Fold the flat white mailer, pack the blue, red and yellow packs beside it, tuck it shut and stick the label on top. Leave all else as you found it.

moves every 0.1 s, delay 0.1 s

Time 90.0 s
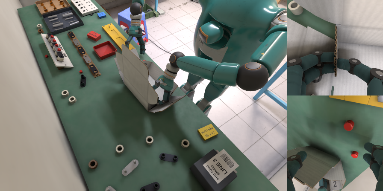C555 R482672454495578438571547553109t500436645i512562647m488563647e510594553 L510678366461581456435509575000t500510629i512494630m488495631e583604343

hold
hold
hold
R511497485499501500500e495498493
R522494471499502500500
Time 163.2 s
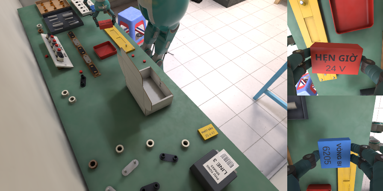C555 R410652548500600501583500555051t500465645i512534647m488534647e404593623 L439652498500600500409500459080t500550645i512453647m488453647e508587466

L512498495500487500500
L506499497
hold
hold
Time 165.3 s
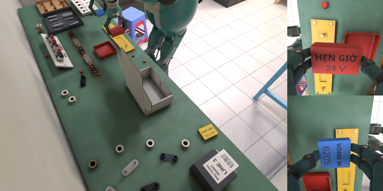C555 R424652530500600501584500554051t500465645i512534647m488534647e419593605 L457651477500600500416500446080t500550645i512453647m488453647e523586445

B499530498
B499532498
B499533497
B499534497
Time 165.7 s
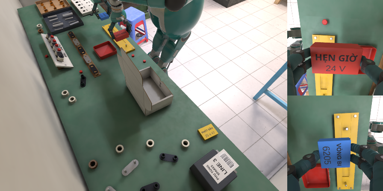C555 R431652519500600500584500554051t500465645i512534647m488534647e427593595 L464651466500600500416500446080t500550645i512453647m488453647e530586433

B499535497
B499536497
B499537497
B499538498
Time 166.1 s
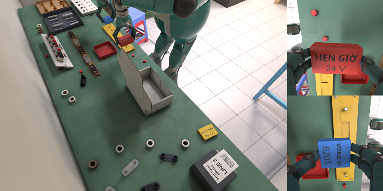C555 R440652508500600500585500553051t500465645i512534647m488534647e436593583 L472651454500600500415500447080t500550645i512453647m488453647e538586420

B499539498
B499539497
B499540497
B499540497
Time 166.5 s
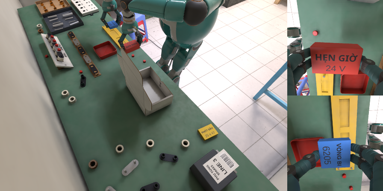C555 R449652494500600500585500552051t500465645i512534647m488534647e446593569 L481651440500600500415500448080t500550645i512453647m488453647e546586406

B498540497
B498541497
B499541497
B499540497
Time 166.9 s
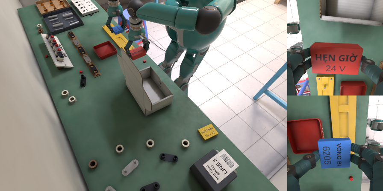C555 R458652480500600500586500551051t500465645i512534647m488534647e456593555 L490651426500600500414500448080t500550645i512453647m488453647e555586391

B499540497
B499540497
B499539497
B499538497
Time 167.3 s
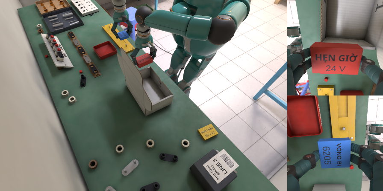C555 R467652466500600501586500551051t500465645i512534647m488534647e466593542 L498651412500600500414500449080t500550645i512453647m488453647e563586377

B499538497
B498537497
B498536497
B499535497
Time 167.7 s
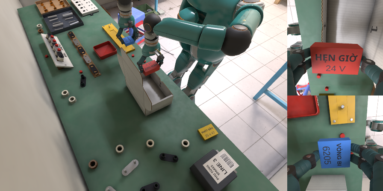C555 R476652454500600501587500550051t500465645i512534647m488534647e475593529 L506651399500600500413500450080t500550645i512453647m488453647e571586363

B499534498
B499533498
B499532498
B499530497
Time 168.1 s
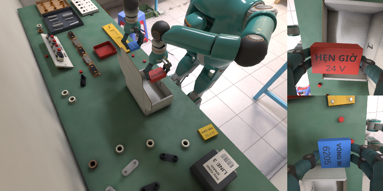C555 R483652442500600501587500549051t500465645i512534647m488534647e483593517 L513651387500600500413500451080t500550645i512453647m488453647e577586351

R500499500 B499528498
B499527498
B499526498
B500524498
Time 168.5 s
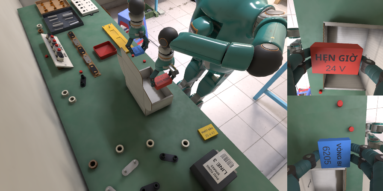C555 R489652432500600501587500549051t500465645i512534647m488534647e489593508 L519651378500600500413500451080t500550645i512453647m488453647e583586341

B500522498
B499520499
B499518499
B499516499
